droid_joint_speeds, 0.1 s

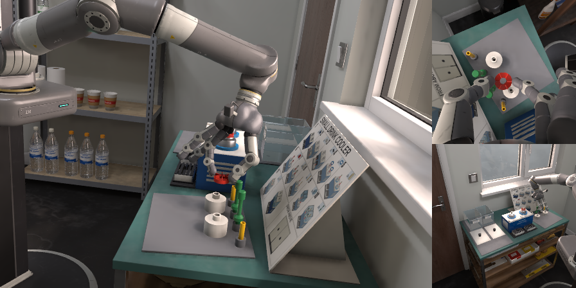R joints 7 62 47 62 -93 107 -173, 727 77 139, -6 -38 -92, -100 6 4, 35, tips 0 -31 176, 30 109 168, 0 27 178, -30 110 168. Torso joints 729. Base. Camera 1107 -781 507, -41 86 -31, 88 46 11

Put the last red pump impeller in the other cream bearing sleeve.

[-0.01, 0.01, 0.00, -0.02, 0.00, 0.00, -0.01, 0.86, 0.000, 0.000, 0.000, 0.000, 0.000, 0.000, 0.000, 0.000, 0.000, 0.000, 0.000, 0.000, 0.000, 0.000, 0.000, 0.00]
